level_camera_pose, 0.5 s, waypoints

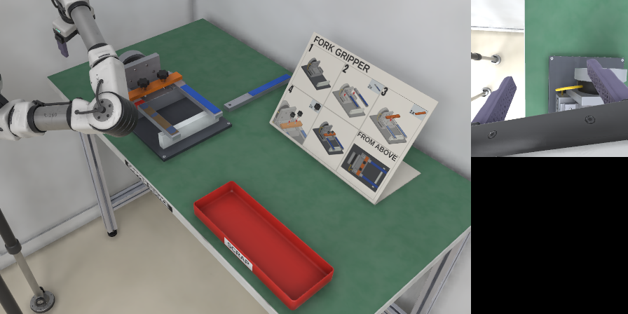R -453 728 1272, -18 90 40, 59 -23 78, 93. Base. Camera 949, 0 68 73, 100 0 0
R387682568482590540559477578093 B500500500

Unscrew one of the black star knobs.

R401687566503595530598491520049
